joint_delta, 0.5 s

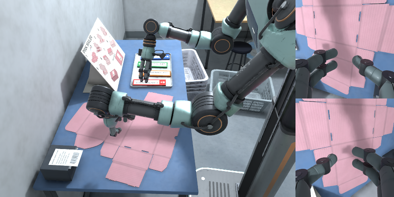R joints 12 2 92 30 -99 -77, 498 -147 192, 6 45 -89, 12 88 46, 25, tips 0 -22 145, 12 20 147, -12 20 147. L joints 26 3 73 30 -101 -94, 540 157 192, -6 -45 -89, 12 88 -45, 24, tips 0 21 145, 12 -20 146, -12 -20 146. Torso joints 892. Base. Camera 312 783 877, 14 -75 -65, -99 -17 -2

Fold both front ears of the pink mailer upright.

R500499499499501499501t500500500i500500501m500500501 L500500500500501500501t500501500i500499500m500499500 T448 B500500500
